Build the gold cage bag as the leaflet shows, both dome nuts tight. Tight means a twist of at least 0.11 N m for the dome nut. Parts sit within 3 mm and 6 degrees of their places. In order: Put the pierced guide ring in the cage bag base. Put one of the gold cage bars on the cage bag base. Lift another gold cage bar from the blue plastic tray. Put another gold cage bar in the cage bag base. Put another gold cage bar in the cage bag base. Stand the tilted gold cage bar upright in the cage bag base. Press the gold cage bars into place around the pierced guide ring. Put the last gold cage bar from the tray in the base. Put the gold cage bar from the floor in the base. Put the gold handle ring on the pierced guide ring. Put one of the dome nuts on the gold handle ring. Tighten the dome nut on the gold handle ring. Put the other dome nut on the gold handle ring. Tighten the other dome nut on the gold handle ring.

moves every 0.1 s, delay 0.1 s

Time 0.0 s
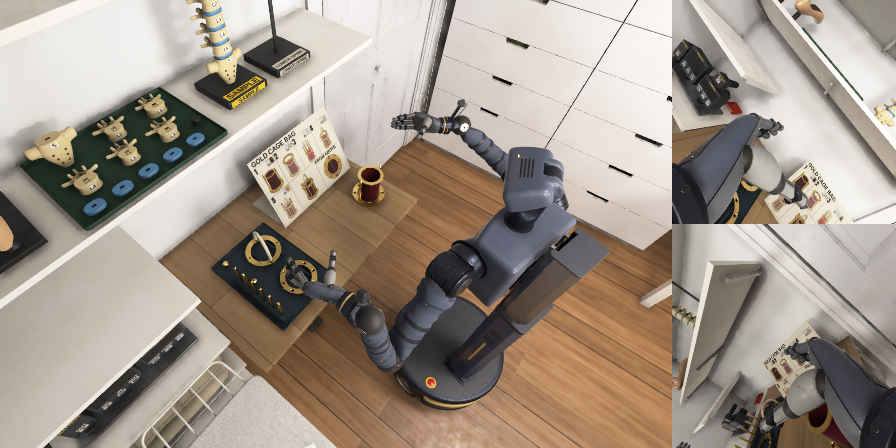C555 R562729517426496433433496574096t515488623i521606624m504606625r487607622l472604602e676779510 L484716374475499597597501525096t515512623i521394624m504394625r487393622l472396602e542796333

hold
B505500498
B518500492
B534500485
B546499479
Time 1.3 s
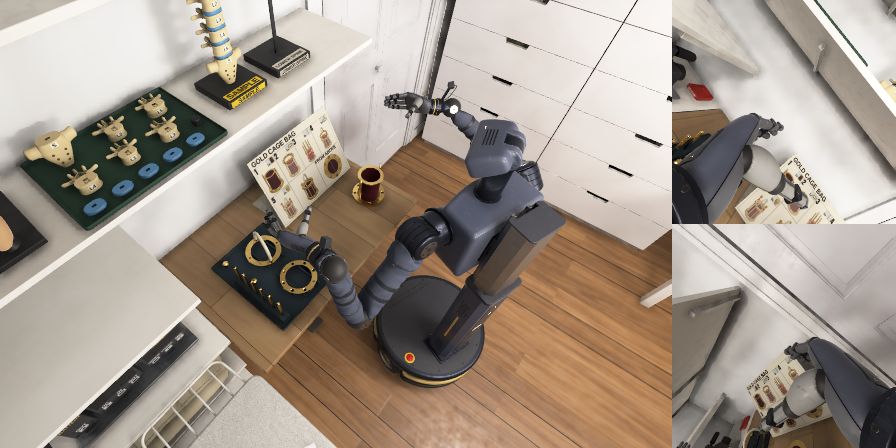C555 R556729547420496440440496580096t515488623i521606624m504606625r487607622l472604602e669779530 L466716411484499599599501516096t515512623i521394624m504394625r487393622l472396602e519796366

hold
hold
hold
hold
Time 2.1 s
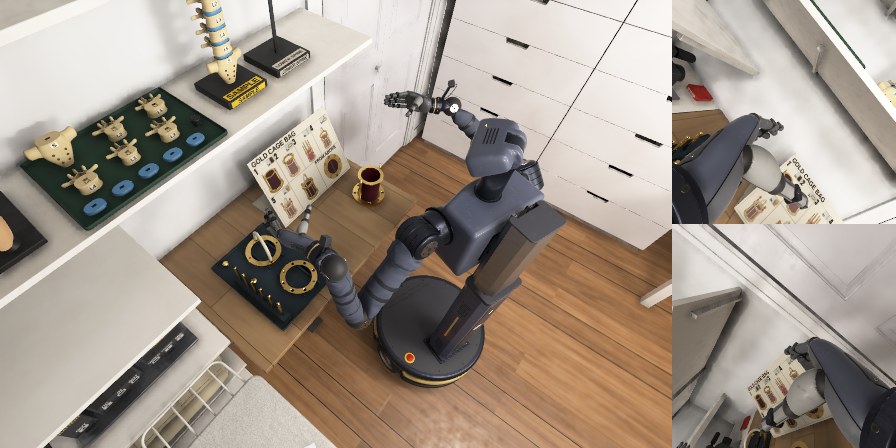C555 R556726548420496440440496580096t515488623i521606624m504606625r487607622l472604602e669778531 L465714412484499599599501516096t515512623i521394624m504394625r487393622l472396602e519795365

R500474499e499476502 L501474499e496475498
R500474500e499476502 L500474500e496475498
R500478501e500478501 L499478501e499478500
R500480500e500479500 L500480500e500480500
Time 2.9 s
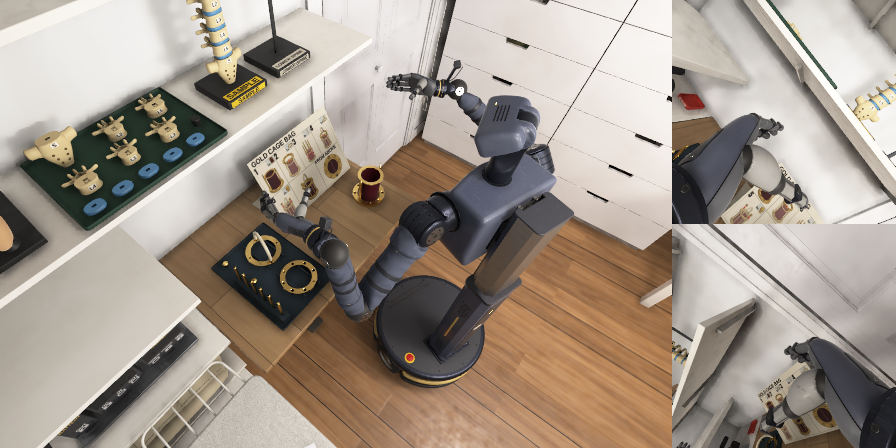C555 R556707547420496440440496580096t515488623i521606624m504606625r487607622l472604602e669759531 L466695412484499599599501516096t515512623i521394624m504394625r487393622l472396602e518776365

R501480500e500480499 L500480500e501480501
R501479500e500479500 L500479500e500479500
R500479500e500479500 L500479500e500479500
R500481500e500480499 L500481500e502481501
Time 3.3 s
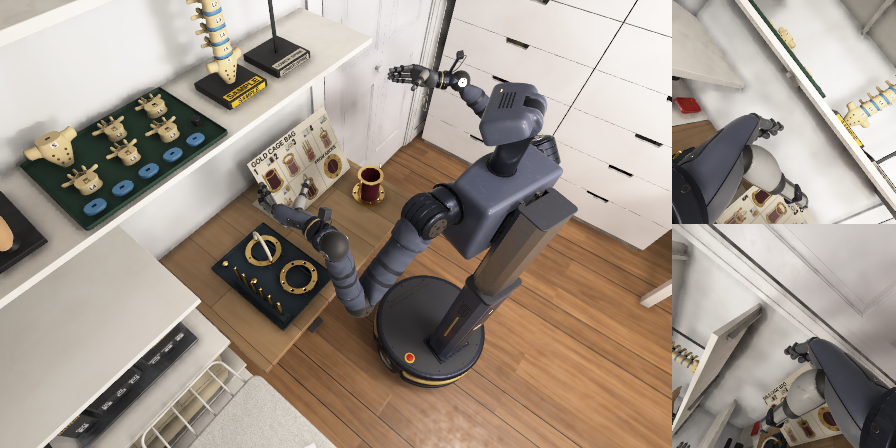C555 R556698548420496440440496580096t515488623i521606624m504606625r487607622l472604602e669750531 L466686412484499599599501516096t515512623i521394624m504394625r487393622l472396602e518767365

R500487500e501484497 L500487500e506486503
R500494500 L501494500e505493502
hold
R500500500
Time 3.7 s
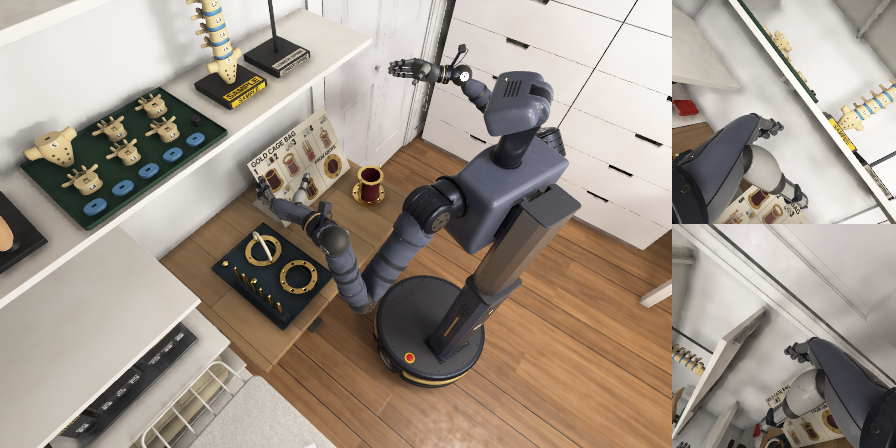C555 R556694547420496440440496580096t515488623i521606624m504606625r487607622l472604602e669743530 L466681411484499599599501516096t515512623i521394624m504394625r487393622l472396602e520761366

L499499500
hold
hold
hold
Li501500500m501500500r500516501l500505502
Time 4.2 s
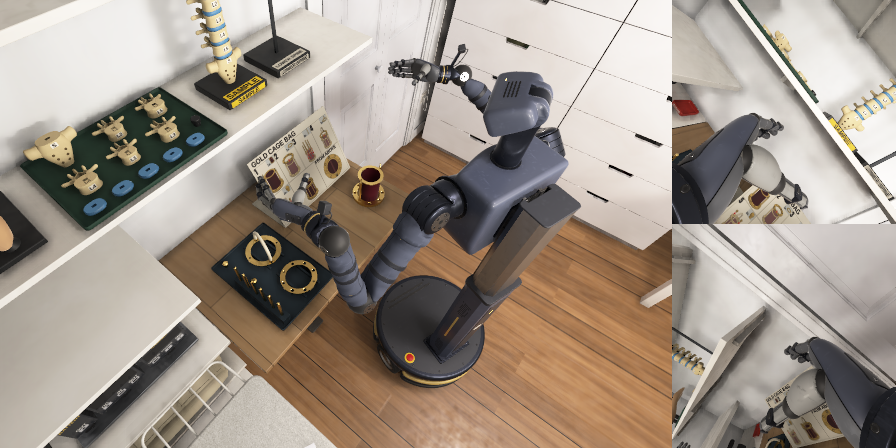C555 R556694547420496440440496580096t515488623i521606624m504606625r487607622l472604602e669744530 L466681411484499599599501516096t515512623i521394624m504394625r487393622l472396602e519761366

Li502500500r500543492l502529507
Li502500500m502500500r502562465l506558491
Lr503548448l507558463
Ll505533455
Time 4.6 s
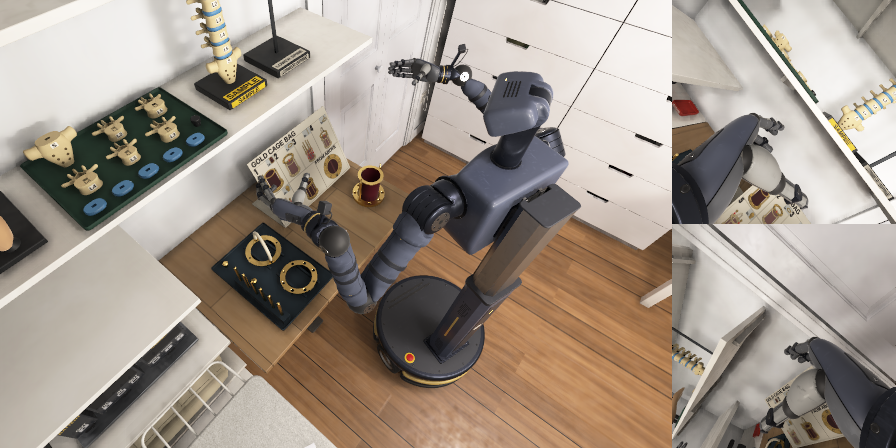C555 R556694548420496440440496580096t515488623i521606624m504606625r487607622l472604602e669744530 L466681412484499599599501516096t515512623i523395624m505394625r488439612l474428608e519761366

Ll501507467
Lr500500495l500500489
L500500500t500498501i501504501m500502500r500499495l500499495
R502501505499501498500 L499510500495502501500t500489501i501514501m500511500r500499496
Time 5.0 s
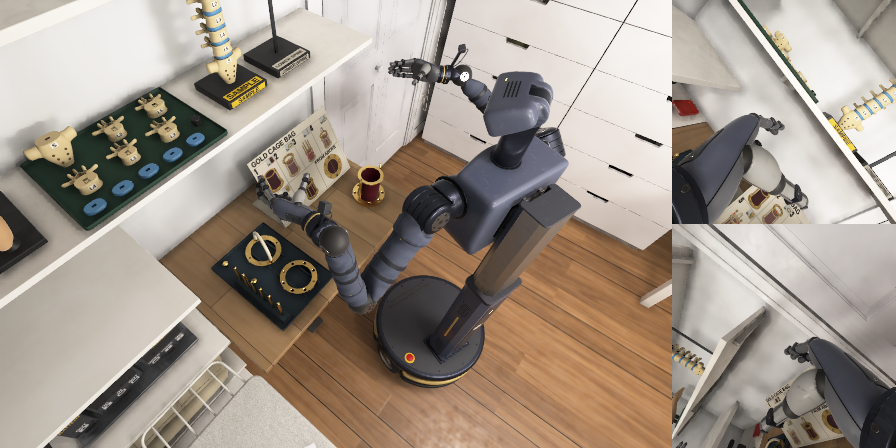C555 R556693548420496440440496580096t515488623i521606624m504606625r487607622l472604602e669744530 L466681411484499599599501516096t515512623i523394624m506394625r490461570l479461562e519761366

R504502512498502495500 L497522500489505503500t500489501i500514501m500512500
R508502520498503493500 L495537500483508505500t500487501i500511500m500512500
R512502525497505492500 L493548501478510506500t500488500i500511500m500512500
R513502523497505494500 L492555501475511507500t500488500i500511500m500512500
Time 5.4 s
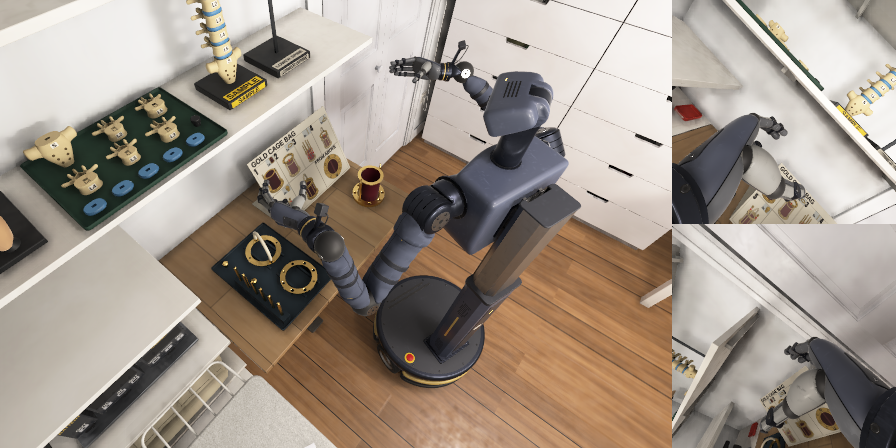C555 R558694552419500442442501581096t515488623i521606624m504606625r487607622l472604602e671741532 L465691412490513599599506509078t515500624i524409626m506406625r490460566l478461560e523762364

R511501517498504496500 L492557502473512507500t500489500i500511500m500512500
R506501509 L492558502472512508500t500489500i500505500m500512500
R502500503499501499500 L492559502472512508500t500491500i500505500m500505500
L492559503472512507500t500498500i500504500m500504500
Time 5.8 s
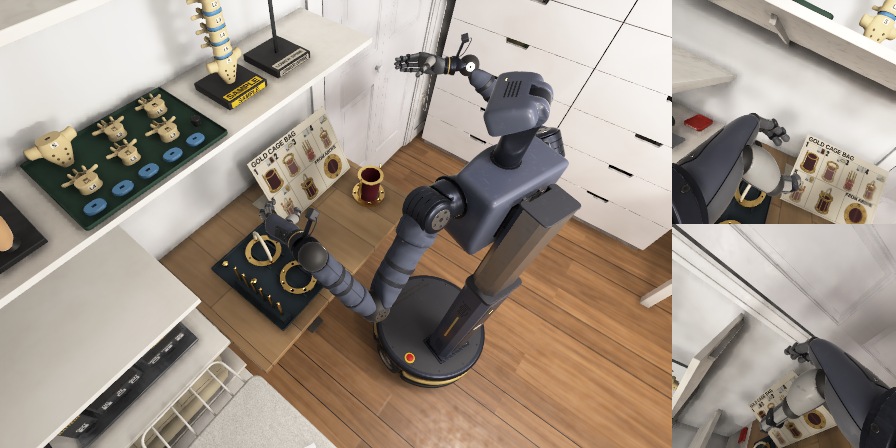C555 R562695560416504446447508584096t515488623i521606624m504606625r487607622l472604602e674737533 L462716412503549587598515488050t515486625i524422626m506421625r490460566l478461560e530763359

L493559504472512507500t500502500i500501500m500501500
L493559504473512508500t500495499i500504499m500505499r500500499l501500499
L493559504473512508500t500499500i500501500m500501500r499500500l501500500
L494559504472512508500t500494499i500504499m500503499r500500499
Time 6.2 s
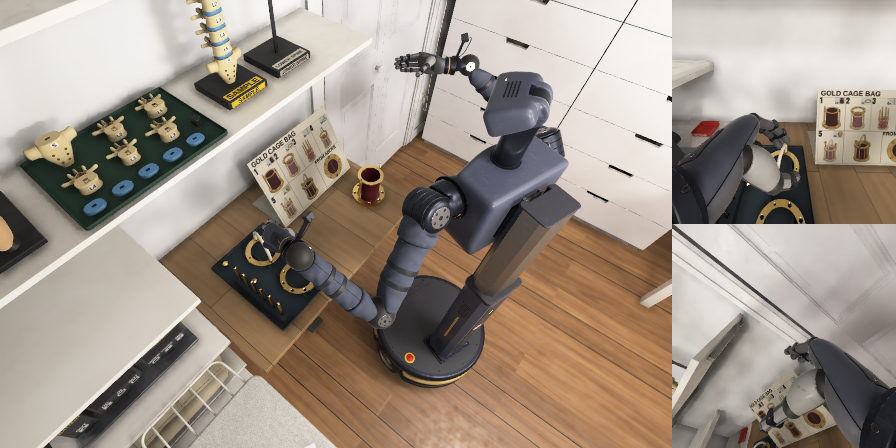C555 R562695560415504447447509584096t515488623i521606624m504606625r487607622l472604602e674737533 L458743412510580559592515464043t515483624i524425625m506425625r490460566l479461559e533760354

L494560504472512508500t500501500i500499500m500499500r500500501
L494558504474512507500
L494555504476511507500
L496544504480509506500
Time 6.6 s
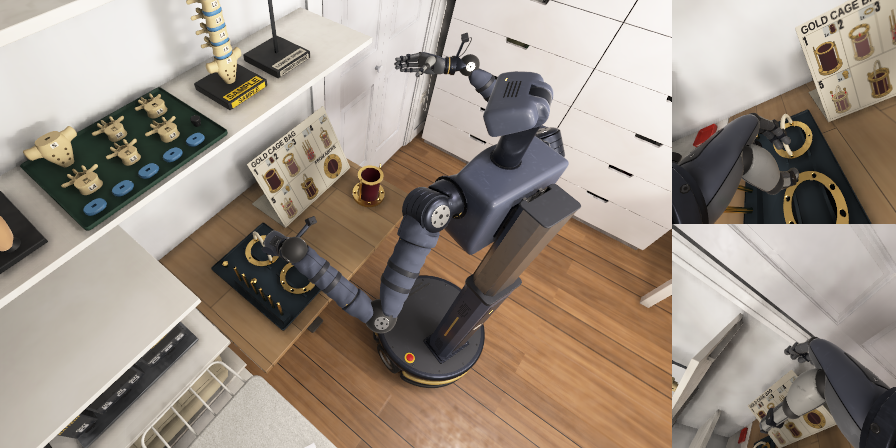C555 R562695560415504447447509584096t515488623i521606624m504606625r487607622l472604602e674737533 L456769412509597520582504444039t515480624i524426625m506427625r490460566l479461560e532757350

L498532503485506505500
L499517501492503503500
L500506500
hold
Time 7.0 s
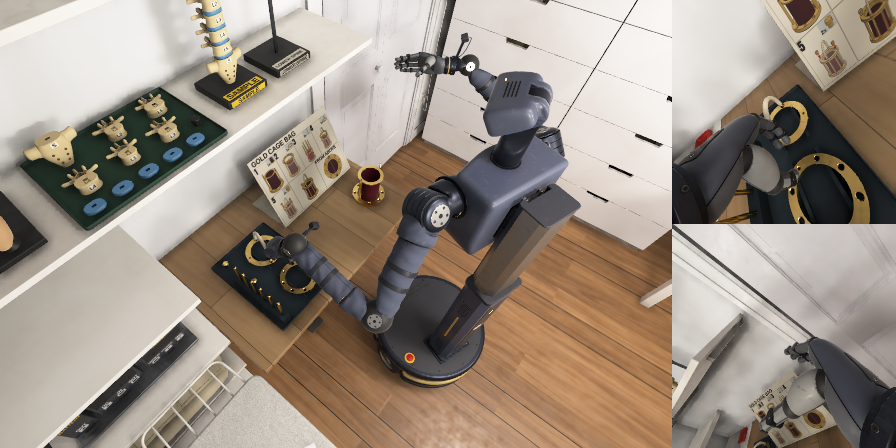C555 R562695560415504447447509584096t515488623i521606624m504606625r487607622l472604602e674737533 L454784413504600497576495436040t515481624i524426625m506426625r490460567l479461560e530755349

hold
hold
hold
L500506500
L500513500
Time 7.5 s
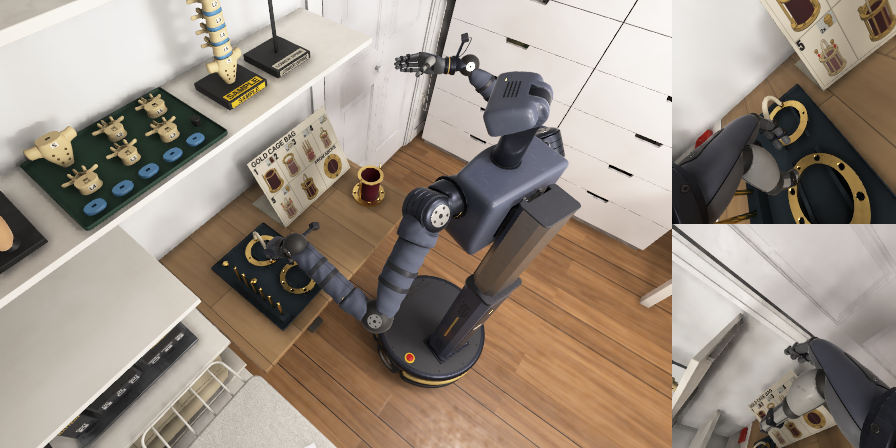C555 R562695560415504447447509584096t515488623i521606624m504606625r487607622l472604602e674737533 L454784413504600497576495436040t515481624i524426625m506426625r490460567l479461560e530755349

L501517500
L501518501
L501518501
L501517500
